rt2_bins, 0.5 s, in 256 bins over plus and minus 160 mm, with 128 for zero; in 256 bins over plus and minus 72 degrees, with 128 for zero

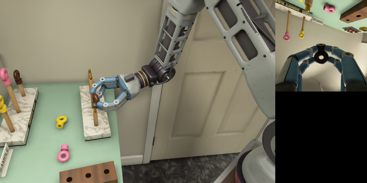R 749 161 212, 23 95 -19, -95 18 -24, 13, tips 19 -14 143, 18 15 144, -18 25 146, -18 -25 146. Base. Camera 261 481 758, 52 -54 -66, -68 -73 6

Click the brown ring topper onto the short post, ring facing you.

0 167 111 94 144 146 108 255 128 128 128 128 128 128 128 128 128 128 128 128 128 128 128
